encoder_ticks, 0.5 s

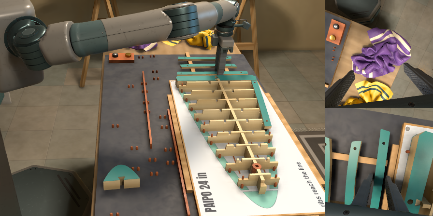R joints 107 36 -119 68 -70 79 56, 738 -352 912, 0 -1 -100, -50 -86 0, 32. L joints 118 30 -99 85 -67 97 -126, 638 174 1106, 0 0 -100, 0 100 0, 128. Torso joints 619. Base. Camera -235 -1266 1620, 50 66 -56, 81 -58 4
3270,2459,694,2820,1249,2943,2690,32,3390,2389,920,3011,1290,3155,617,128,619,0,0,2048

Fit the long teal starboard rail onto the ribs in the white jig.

3266,2459,694,2819,1250,2939,2689,0,3389,2388,920,3007,1290,3156,615,128,618,0,0,2048
